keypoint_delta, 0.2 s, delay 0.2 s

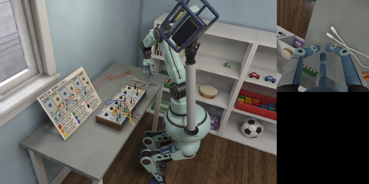R 168 965 1617, 23 96 -13, -84 26 47, 18, tips 0 -17 147, 14 8 146, -15 9 147. Base. Camera 1787, 4 58 81, 100 -7 0

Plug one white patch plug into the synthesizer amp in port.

R500504500500500500500500500t500499500i501500500m500500500
